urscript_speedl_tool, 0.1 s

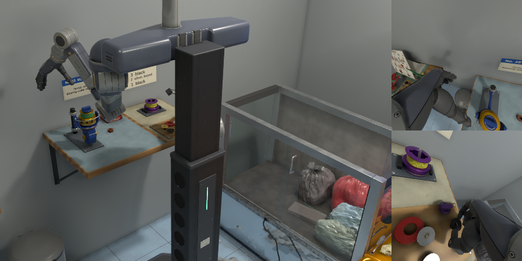R -12 969 1945, 0 100 0, 6 0 100, 16, tips 17 24 107, 18 67 108, 6 44 68, -10 40 61, -21 40 55. L -538 686 1654, 16 96 24, 98 -14 -11, 96, tips 15 12 123, 21 -106 124, 4 -106 125, -13 -107 122, -28 -104 102. Base. Camera 987, 1 47 88, 100 -2 0

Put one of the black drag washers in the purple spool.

speedl(in_tool([0.078, 0.043, -0.142, 0.00, 0.00, -0.26]), a=5) # right
rq_move(222) # right
set_thumb([0.000, 0.000, 0.000]) # right
set_index([0.000, 0.000, 0.000]) # right
set_middle([0.000, 0.000, 0.000]) # right
set_ring([0.000, 0.000, 0.000]) # right
set_little([0.000, 0.000, 0.000]) # right
speedl(in_tool([0.000, 0.000, 0.000, 0.00, 0.00, 0.00]), a=5) # left
rq_move(0) # left
set_thumb([0.000, 0.000, 0.000]) # left
set_index([0.000, 0.000, 0.000]) # left
set_middle([0.000, 0.000, 0.000]) # left
set_ring([0.000, 0.000, 0.000]) # left
set_little([0.000, 0.000, 0.000]) # left
set_base([0.000, 0.000, 0.00])
